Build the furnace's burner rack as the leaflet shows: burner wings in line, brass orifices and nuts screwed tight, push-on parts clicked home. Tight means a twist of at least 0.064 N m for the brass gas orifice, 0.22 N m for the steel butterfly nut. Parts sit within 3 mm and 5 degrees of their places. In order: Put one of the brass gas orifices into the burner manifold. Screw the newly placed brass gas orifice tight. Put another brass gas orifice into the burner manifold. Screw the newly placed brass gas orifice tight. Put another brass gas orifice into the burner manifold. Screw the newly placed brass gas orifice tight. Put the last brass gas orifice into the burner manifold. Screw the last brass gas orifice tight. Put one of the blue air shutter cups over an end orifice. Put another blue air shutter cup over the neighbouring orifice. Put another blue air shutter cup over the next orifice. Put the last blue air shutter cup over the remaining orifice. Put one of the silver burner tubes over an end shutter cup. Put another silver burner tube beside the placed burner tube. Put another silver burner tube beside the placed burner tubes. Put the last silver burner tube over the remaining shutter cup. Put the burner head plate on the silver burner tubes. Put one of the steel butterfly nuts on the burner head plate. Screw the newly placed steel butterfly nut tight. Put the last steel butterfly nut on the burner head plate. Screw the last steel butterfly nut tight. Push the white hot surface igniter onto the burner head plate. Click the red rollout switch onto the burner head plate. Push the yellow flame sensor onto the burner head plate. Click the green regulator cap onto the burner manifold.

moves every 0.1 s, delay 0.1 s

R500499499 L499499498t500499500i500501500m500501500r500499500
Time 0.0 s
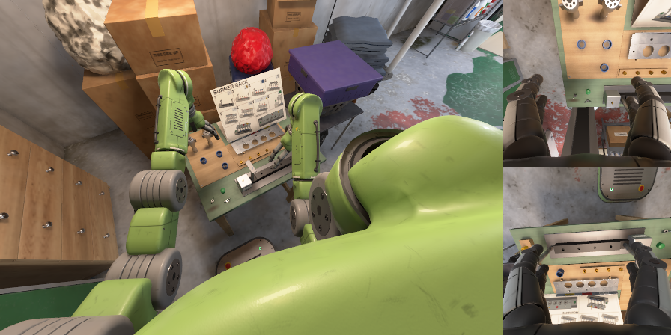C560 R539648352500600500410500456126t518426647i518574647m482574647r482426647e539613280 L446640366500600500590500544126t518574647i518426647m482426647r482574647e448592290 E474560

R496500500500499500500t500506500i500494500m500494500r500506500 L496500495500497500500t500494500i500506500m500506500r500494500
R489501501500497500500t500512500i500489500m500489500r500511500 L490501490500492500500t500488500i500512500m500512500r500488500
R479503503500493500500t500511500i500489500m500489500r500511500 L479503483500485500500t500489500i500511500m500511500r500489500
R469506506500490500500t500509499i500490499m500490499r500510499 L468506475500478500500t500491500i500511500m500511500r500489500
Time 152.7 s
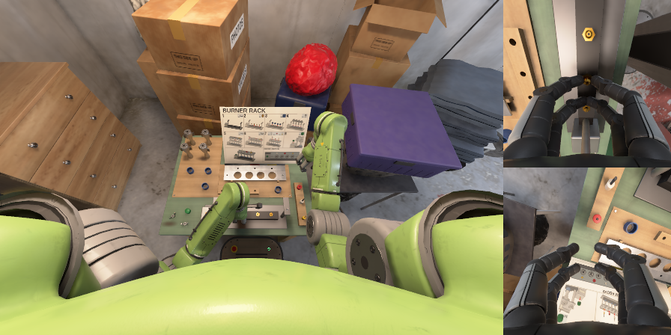C562 R562664344500600500406500466022t519481646i518519647m482519647r482481646e552623271 L487689296500600500499500400009t519512646i518487646m482494645r482505645e440644238 E500562

L500502499
hold
L500501499
hold
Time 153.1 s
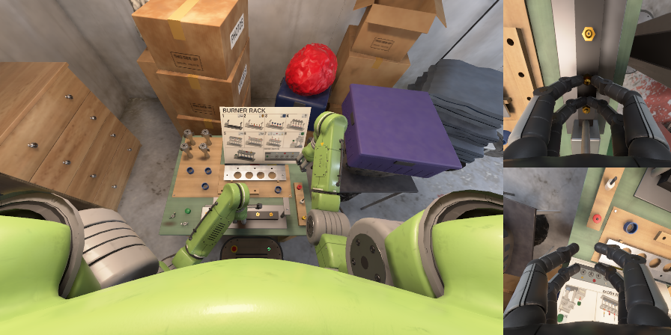C562 R562664344500600500406500466022t519481646i518519647m482519647r482481646e552623271 L488690297500600500499500400009t519512646i518488646m482494645r482505645e440644238 E500562

hold
L501500503502524504500
L502499506503548507500
L504499506503557507500
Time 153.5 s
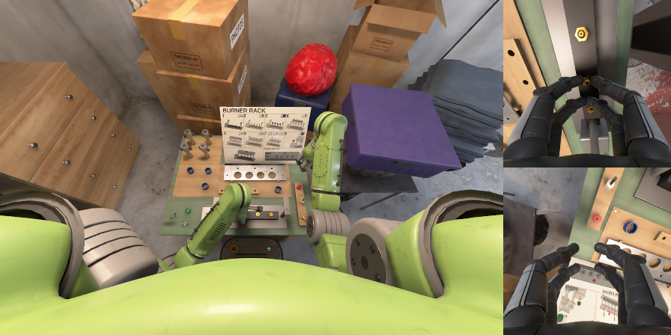C562 R562664344500600500406500466022t519481646i518519647m482519647r482481646e552623271 L488690298495600503465501406009t519512646i518487646m482494645r482505645e441644240 E500562

L505500505503558505500
L506500504502558503500
L507500503501557501500
L507500501500557500500
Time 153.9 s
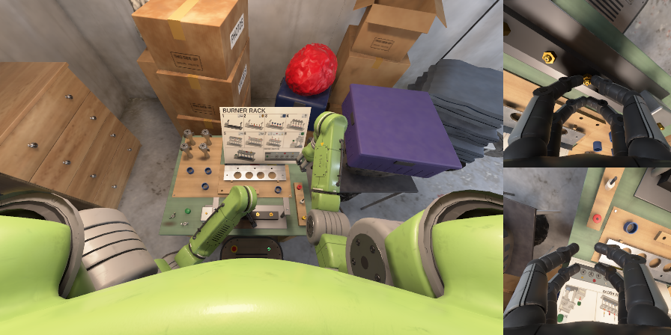C562 R562664344500600500406500466022t519481646i518519647m482519647r482481646e552623271 L491690301497599510405500468009t519512646i518488646m482494645r482505645e440644240 E500562

L507500499500557500500
L508500498500557500500
L507500496500557500500
L506500494500557500500
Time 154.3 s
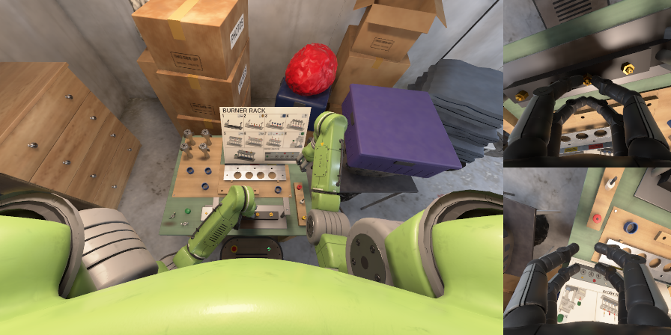C562 R562664344500600500406500466022t519481646i518519647m482519647r482481646e552623271 L494690300505599509414500551009t519512646i518487646m482494645r482505645e440643239 E500562

L505500493500558500500
L504500492500558500500
L502499491500557499500
L500499491500557499500
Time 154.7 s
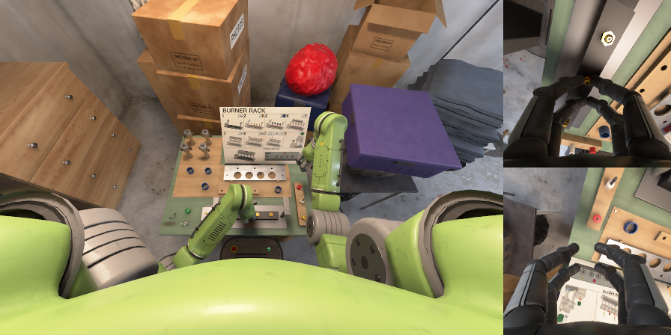C562 R562664344500600500406500466022t519481646i518519647m482519647r482481646e552623271 L496690297510599501484500599009t519512646i518488646m482494645r482505645e440643239 E500562

L498500491500558500500
L497500491501558500500
L495499492501557500500t500488495i500517493m500513494
L494499493500557500500
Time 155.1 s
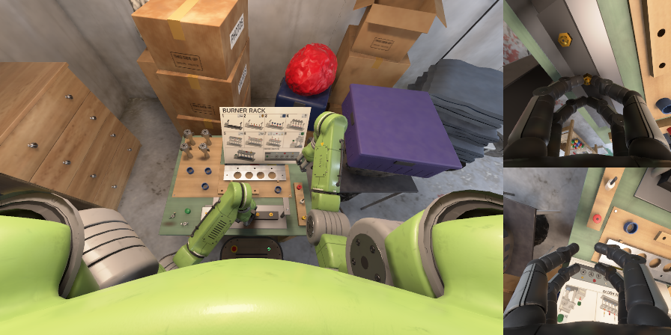C562 R562664344500600500406500466022t519481646i518519647m482519647r482481646e552623271 L495690293508599494566500576009t519512646i518488646m482494645r482505645e441642240 E500562

L493500495500557500500
L492500496500558500500
L492499498500558500500
L492499500500557500500i500515493m500512494
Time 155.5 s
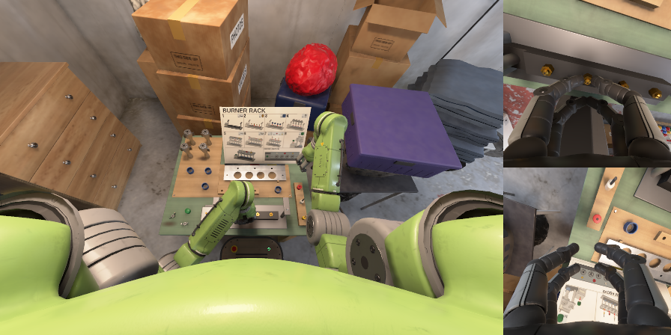C562 R562664344500600500406500466022t519481646i518519647m482519647r482481646e552623271 L492690292500599490600500499009t519512646i518488646m482494645r482505645e442639241 E500562

L492499501500553500500
L495499501500533500500
L498499500500512500500
hold
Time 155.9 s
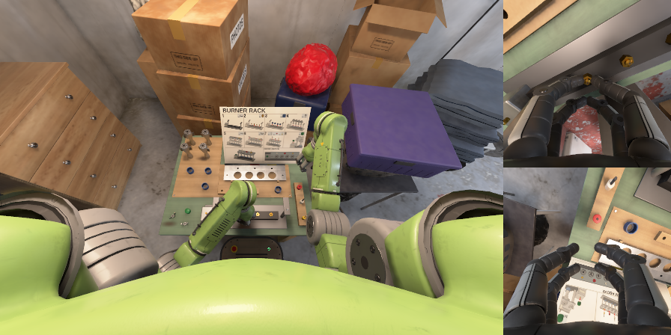C562 R562664344500600500406500466022t519481646i518519647m482519647r482481646e552623271 L490690293495599490586500450009t519512646i518488646m482494645r482505645e442638242 E500562

hold
L500499499501499500500t500491496i500511495m500509496r500491496
L501498499501494500500t500497499i500504499m500503499r500497499
L503496498500476500500t500501500i500499500m500499500r500501500
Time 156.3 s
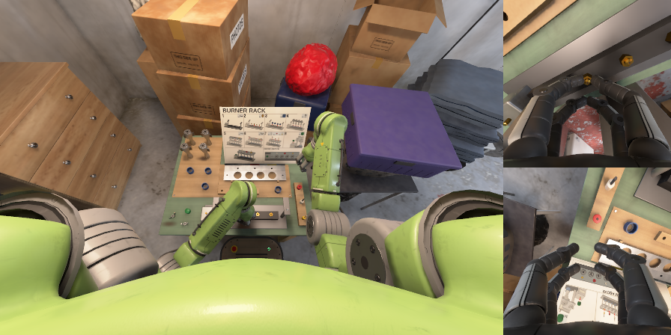C562 R562664344500600500406500466022t519481646i518519647m482519647r482481646e552623271 L490689293495599491588500453010t519513646i518487647m482494645r482506645e442638242 E500562

L505495497500456500500t500501500m500499500r500501500
L507497498500448500500t500502500i500499500m500498500r500502500
L507499500500446500500t500502500i500498500m500498500r500502500
L507499501500445500500t500505500i500495500m500493500r500507500
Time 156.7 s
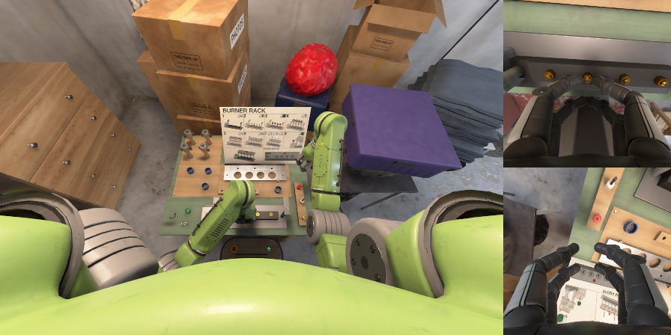C562 R562664344500600500406500466022t519481646i518519647m482519647r482481646e552623271 L493688292502599490597500523014t519515647i518486647m482492645r482508645e442640241 E500562

L506500502500446500500t500503500m500492501r500509501
L505500504500446500500i500497500m500492501r500508501
L505499505500446500500r500505501
L503500505500446500500
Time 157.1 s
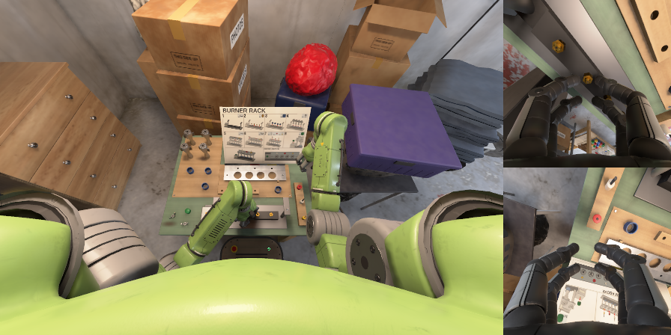C562 R562664344500600500406500466022t519481646i518519647m482519647r482481646e552623271 L496688294509599495549500587021t519519647i518482647m482483646r482517646e441642240 E500562

L502500506500446500500
L500500506500446500500m500499500r500501500
L499499506501446500500
L497499505501446500500
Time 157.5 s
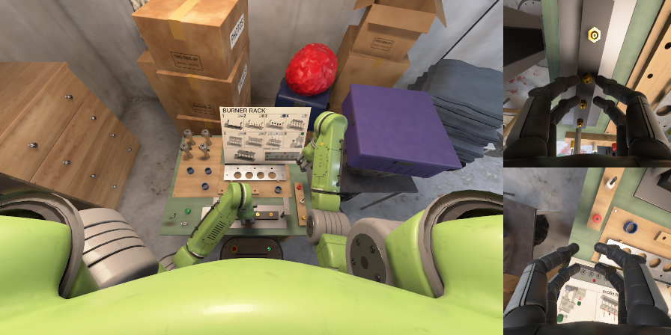C562 R562664344500600500406500466022t519481646i518519647m482519647r482481646e552623271 L496688298510599503469500595021t519519647i518481647m482482646r482518646e440643239 E500562

L496500505500446500500
L495500505500445500500
L494499503500446500500
L493499502500446500500
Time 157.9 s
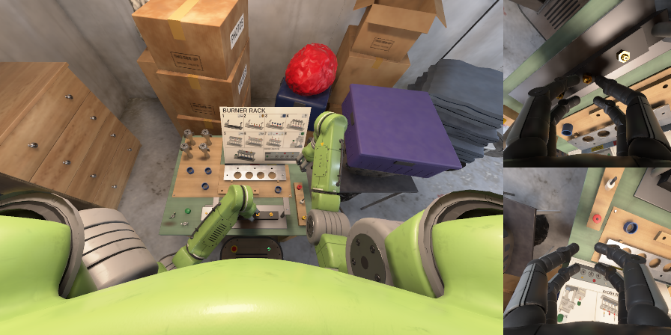C562 R562664344500600500406500466022t519481646i518519647m482519647r482481646e552623271 L494688300504599510409500542021t519519647i518481647m482482646r482518646e440643240 E500562

L492500501500446500500
L492500499500446500500
L493500497500449500500
L496502497500466500500
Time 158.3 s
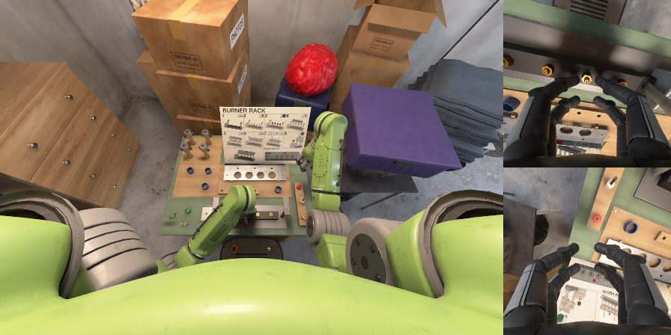C562 R562664344500600500406500466022t519481646i518519647m482519647r482481646e552623271 L490688300496599510407500464021t519519647i518481647m482482646r482518646e440644241 E500562

L498504498500484500500
hold
hold
L500500499501500500500
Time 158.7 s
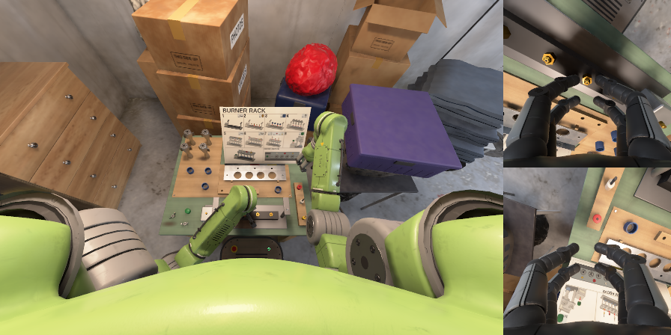C562 R562664344500600500406500466022t519481646i518519647m482519647r482481646e552623271 L490689300495599509413500451021t519519647i518481647m482482646r482518646e441644241 E500562

hold
hold
Lt500497500i500503500m500502500r500498500
L499500499500501500500t500495500i500505500m500504500r500496500
L499500499500503500500t500495500i500505500r500496500
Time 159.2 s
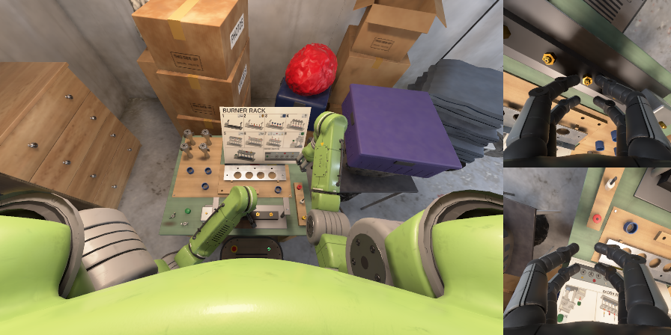C562 R562664344500600500406500466022t519481646i518519647m482519647r482481646e552623271 L490690300495599510413500451017t519516647i518484647m482483646r482517646e440644241 E500562

L500499499500507500500t500495500i500505500m500504500r500496500
L503499500500525500500t500496500i500501500m500504500r500496500
L506500500500545500500t500499499m500504500r500496500
L507500500500555500500t500491496i500514494m500510496r500489496
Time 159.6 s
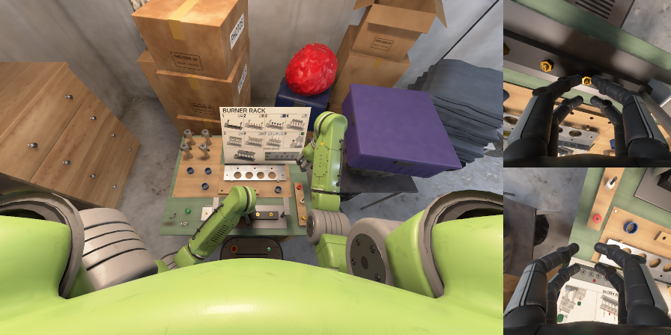C562 R562664344500600500406500466022t519481646i518519647m482519647r482481646e552623271 L491690300498599511401500487013t519513647i518484648m482488646r482512646e440643240 E500562

L508499499500556500500t500484492i500526487m500520489r500480489
L507499497500556500500t500481491i500529485m500521488r500479488
L506499495500556500500t500483492i500526487m500516492r500485492
L506499494500556500500m500515493e501501499
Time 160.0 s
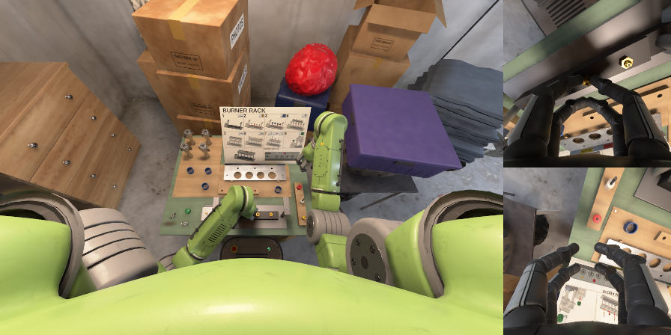C562 R562664344500600500406500466022t519481646i518519647m482519647r482481646e552623271 L495690300507599508425500566009t519511646i518487647m482494643r482505643e440643239 E500562

L504499492500556500500i500525488m500514493r500486493e502502500
L503499491500556500500t499484493i500524489r500487493e502501501
L501499491500556500500i500523489m500513494r500487494e503500501
L499499491500556500500t500485493i500522490m500512494r500488494
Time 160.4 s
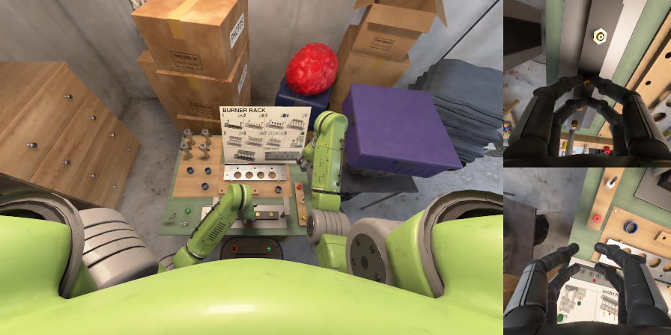C562 R562664344500600500406500466022t519481646i518519647m482519647r482481646e552623271 L496689296510599500500500600009t518512647i518487647m482494643r482505643e440643239 E500562

L498499491500556500500i500521490
L497499492500556500500t500485494i500520491m500511495r500489495
L495499493500556500500t500486494i500519491m500510495r500490495
L493499494500556500500
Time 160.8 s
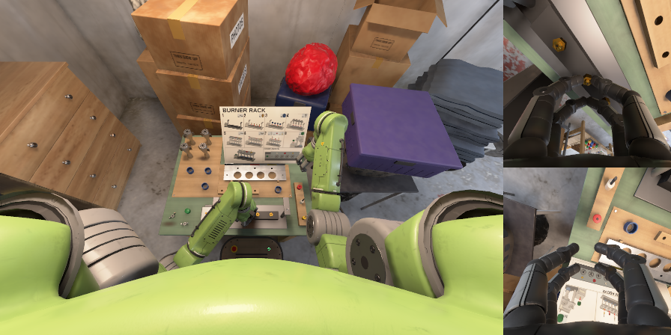C562 R562664344500600500406500466022t519481646i518519647m482519647r482481646e552623271 L495689293507599493575499566009t519512647i518487647m482494643r482506644e441642240 E500562

L493499495500556501500i500519492m500509496r500491496
L492499496500555501500t500487494i500518492
L492499498500556500500m500508496
L492499500500556500500i500517492r500492496
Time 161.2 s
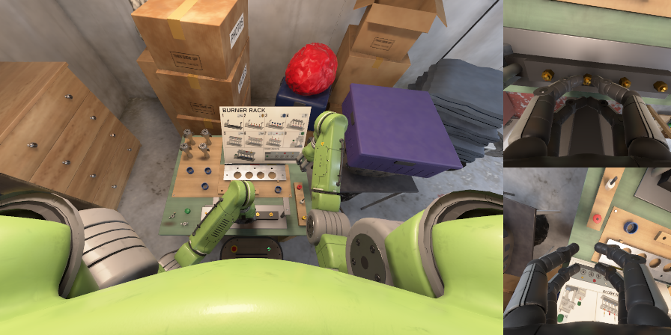C562 R562664344500600500406500466022t519481646i518519647m482519647r482481646e552623271 L491689292499599490599500487009t519512647i518487647m482494644r482506644e442640241 E500562

L492499501500556500500
L492499503501556500500t500488495
L493499504501553500500
L496499502500533500500e499493499
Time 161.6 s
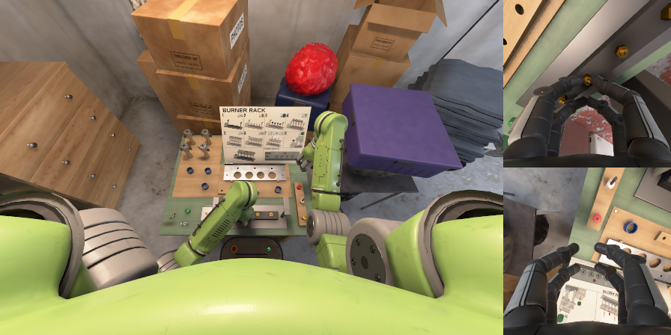C562 R562664344500600500406500466022t519481646i518519647m482519647r482481646e552623271 L488689294492599494557500418009t519512647i518487647m482494643r482506644e442637241 E500562

Le499495500
hold
L499499499501500500500
Lt499491497i500513495m500506498r500494498
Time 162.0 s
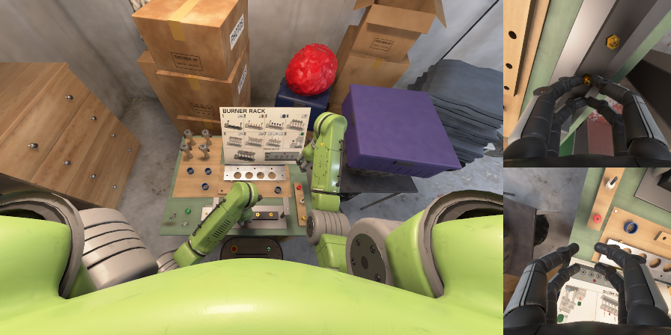C562 R562665344500600500406500466022t519481646i518519647m482519647r482481646e552624271 L488690294491599495548500412009t519512647i518487647m482494643r482506644e441636241 E500562

L499498499501499500500t500497499i500505498m500502499r500498499
L499497498500494500500t500501500i500499500m500499500r500501500
L501496496500474500500i500499500m500499500r500501500
L504496495501454500500t500502500i500498500m500498500r500502500
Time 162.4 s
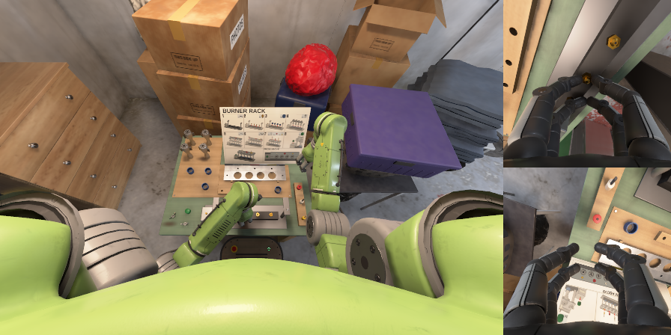C562 R562665344500600500406500466022t519481646i518519647m482519647r482481646e552624271 L488689293492599493563500422013t519513647i518485647m482493644r482507644e442637241 E500562

L506498495501445500500t500502500i500498500m500498500r500502500
L507499496500444500500t500505499i500495499m500495500r500506500e500504499
L507499497500444500500i500497499m500493501r500507501e500503498
L507500500500443500500m500493502r500507502
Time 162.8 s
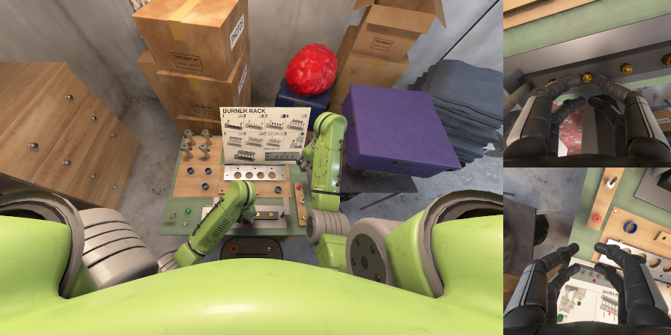C562 R562665344500600500406500466022t519481646i518519647m482519647r482481646e552624271 L492688292499599490600500495020t519518646i518482647m482488644r482512644e442638241 E500562

L507500501500443500500t499501500m500494502r500505502
R500499499 L507499502500443500500r500504501
L506499503500443499500
L505500505500444499500
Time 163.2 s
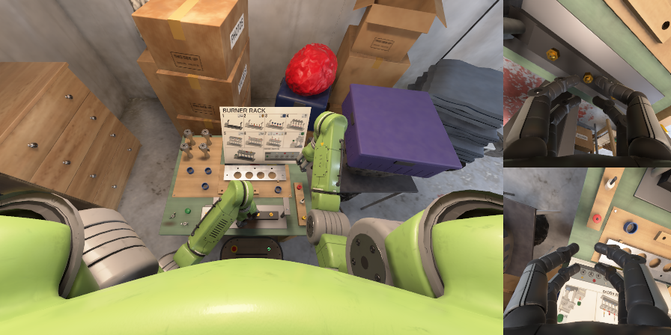C562 R562664344500600500406500466022t519481646i518519647m482519647r482481646e552623271 L495688293508599493569500573022t518519646i518481646m482483646r482518646e441641240 E500562

L503500506500443500500
L502499506500443500500
L501499506500443500500
L499500507500444500500
